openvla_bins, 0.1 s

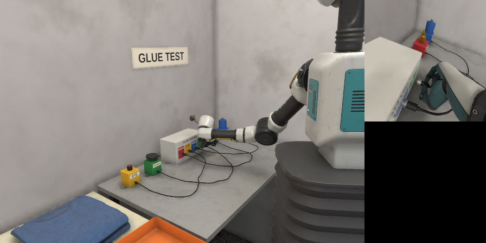R 130 148 1509, -25 85 46, 65 -21 73, 2, tips 18 34 106, 19 56 108, 7 45 63, -10 43 56, -22 42 51. Base. Camera 569, -4 -97 -25

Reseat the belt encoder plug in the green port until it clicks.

126 127 129 128 128 128 0 128 128 128 128 128 128 128 128 128 128 128 128 128 128 128 128 128 128
